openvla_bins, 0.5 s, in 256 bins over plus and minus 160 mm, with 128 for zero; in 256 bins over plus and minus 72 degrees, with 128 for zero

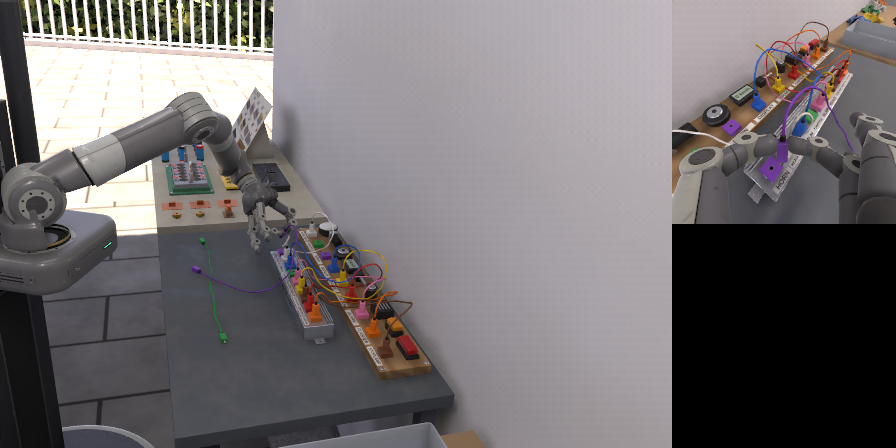R -148 25 1795, 60 76 -24, -63 27 -73, 9, tips 0 -19 157, 30 94 177, 0 14 159, -30 98 175. Base. Camera 863, 6 -92 -39

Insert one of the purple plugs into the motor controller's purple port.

137 142 141 128 128 128 0 128 128 128 128 128 128 128 128 128 128 128 128 128 128 128
